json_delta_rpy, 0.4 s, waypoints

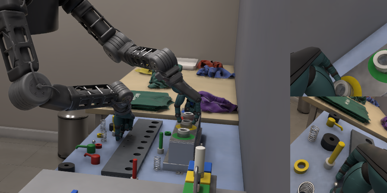R 336 64 15, -12 2 -99, 13 99 0, 9, tips 15 30 125, 15 65 125, 7 44 74, -10 40 66. L 601 -33 132, -4 4 -100, -100 1 4, 21, tips 16 -21 125, 15 -69 125, 7 -45 63, -10 -43 56. Base. Camera 712 -1510 559, -17 96 -23, 98 19 4

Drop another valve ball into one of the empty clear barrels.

{"right": {"position": {"x": -0.2, "y": 0.3, "z": -0.2}, "rotation": {"roll": 0.1, "pitch": 0.0, "yaw": 0.0}, "grip": 0.00, "thumb": {"thumb_x": 0.0, "thumb_y": 7.4, "thumb_z": 0.1}, "index": {"index_x": 0.1, "index_y": -6.0, "index_z": 0.1}, "middle": {"middle_x": -0.1, "middle_y": 0.2, "middle_z": -0.2}, "ring": {"ring_x": 0.0, "ring_y": 0.2, "ring_z": -0.2}}, "left": {"position": {"x": -0.4, "y": 1.7, "z": 11.5}, "rotation": {"roll": 0.0, "pitch": 0.1, "yaw": -0.5}, "grip": 0.35, "thumb": {"thumb_x": 0.1, "thumb_y": 8.0, "thumb_z": 0.0}, "index": {"index_x": -0.1, "index_y": -10.8, "index_z": 0.0}, "middle": {"middle_x": 0.0, "middle_y": 1.0, "middle_z": 6.0}, "ring": {"ring_x": 0.0, "ring_y": 2.0, "ring_z": 6.0}}, "base": {"forward": 0.0, "left": -0.1, "turn_left": 0.0}}
